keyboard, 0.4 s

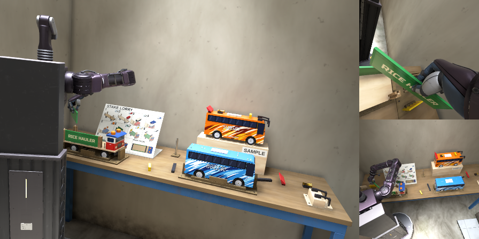R -613 348 1584, -2 100 3, -90 -1 -43, 2, tips 13 29 105, 20 43 106, 5 44 106, -8 36 47, -18 35 43. Base. Camera 1358, 2 20 98, 99 -11 0

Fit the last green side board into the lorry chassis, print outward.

> d68 r1 s16 q26 x2
